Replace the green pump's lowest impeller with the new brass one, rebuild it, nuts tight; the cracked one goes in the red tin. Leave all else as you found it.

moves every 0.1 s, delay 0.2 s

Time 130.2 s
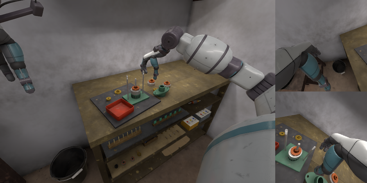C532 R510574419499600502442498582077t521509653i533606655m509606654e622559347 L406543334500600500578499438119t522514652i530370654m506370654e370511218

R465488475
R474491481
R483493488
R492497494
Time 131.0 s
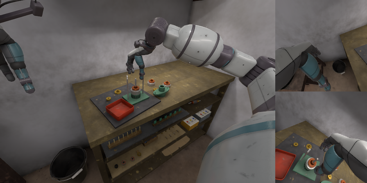C532 R494568407499600502442498582077t521509653i533606655m509606654e615548353 L406543334500600500578499438119t522514652i530370654m506370654e370511218

R499522500
R500533500
R500538500
R500539500
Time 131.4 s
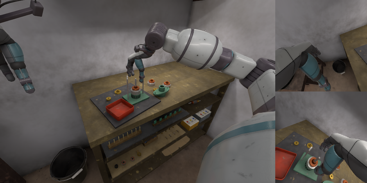C532 R494573407499600502442498581077t521509653i533606655m509606654e616549353 L406543334500600500578499438119t522514652i530370654m506370654e370511218

R500535500e506506495
R501530500e506505495
R500525499e503503497
R500514500e502503498
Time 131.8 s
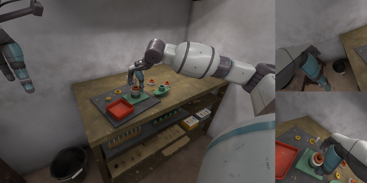C532 R494589407499600502442498581077t521509653i533606655m509606654e618552351 L406543334500600500578499438119t522514652i530370654m506370654e370511218

Re501502499
hold
hold
Rt500503500m500498500
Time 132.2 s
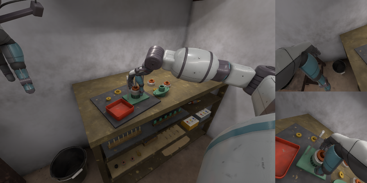C532 R494594407499600502442498581077t521509653i533606655m509606654e619554350 L406544334500600500578499438119t522514652i530370654m506370654e370511218

Rt500507500i501496500m500495500
hold
Rt500505500m500495500
Rt500504500i500496500m500495500
Rt500504500i500495500m500495500
